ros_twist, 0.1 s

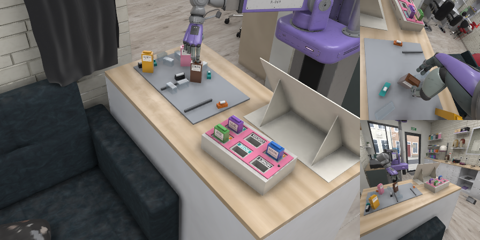R 580 -137 1023, -10 -9 -99, 74 66 -14, 41, tips 15 20 122, 24 76 123, 7 76 123, -8 31 78, -19 33 70. Base. Camera 1453 959 1869, -44 -61 -65, -82 58 1

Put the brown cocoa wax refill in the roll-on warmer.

twist: {linear: {x: -0.005, y: 0.000, z: -0.058}, angular: {x: -0.04, y: 0.03, z: 0.04}}
gripper: {position: 0.041}
thumb: {thumb_x: 0.000, thumb_y: 0.000, thumb_z: 0.000}
index: {index_x: 0.000, index_y: 0.000, index_z: 0.000}
middle: {middle_x: 0.000, middle_y: 0.000, middle_z: 0.000}
ring: {ring_x: 0.000, ring_y: 0.000, ring_z: 0.000}
little: {little_x: 0.000, little_y: 0.000, little_z: 0.000}
cmd_vel: {linear: {x: 0.000, y: 0.000}, angular: {z: 0.00}}
